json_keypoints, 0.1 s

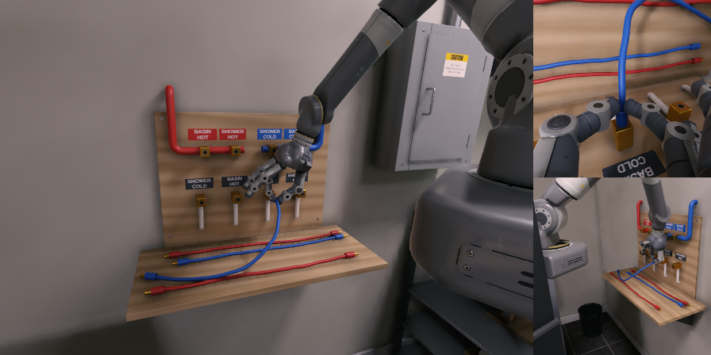R 593 -166 174, 29 21 -93, 53 77 34, 3, tips 0 -15 175, 30 94 176, 0 12 177, -30 95 177. Camera 110 442 435, 63 -73 -25, -75 -66 3
{"arm": {"points": [558.2, -191.0, 286.3, 586.9, -175.1, 170.3, 599.5, -157.0, 178.2], "thumb": [0.0, -14.7, 175.2], "index": [30.3, 94.3, 176.0], "middle": [0.0, 12.1, 176.9], "ring": [-30.3, 94.9, 176.6]}}

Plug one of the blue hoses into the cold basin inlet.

{"arm": {"points": [556.6, -190.3, 287.2, 585.8, -172.7, 171.7, 596.5, -157.2, 178.5], "thumb": [0.0, -7.7, 171.2], "index": [30.3, 112.1, 166.4], "middle": [0.0, -0.4, 170.9], "ring": [-30.3, 113.5, 165.5]}}
